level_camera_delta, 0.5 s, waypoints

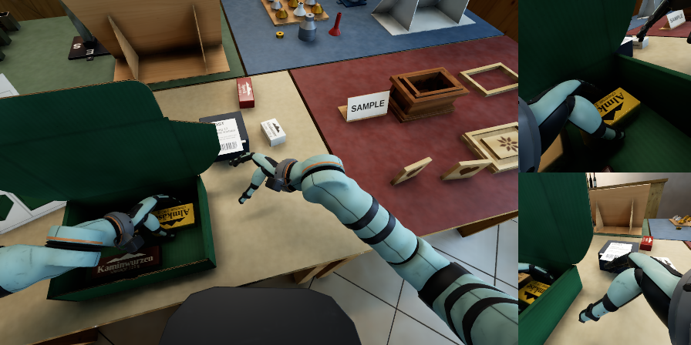R -48 464 267, -72 67 -18, -24 0 97, 81, tips 13 -10 103, 18 88 105, 3 90 105. L -202 531 200, 50 86 2, 5 0 -100, 61, tips 13 -3 105, 18 -78 106, 3 -75 105. Base. Head 1 50. Camera 557, 0 85 53, 100 0 0

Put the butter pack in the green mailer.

R557486598502491494500t500500500i500500500m500499500 L456478490501484490509t499505500i500498500m500494500 B500500500 E499500
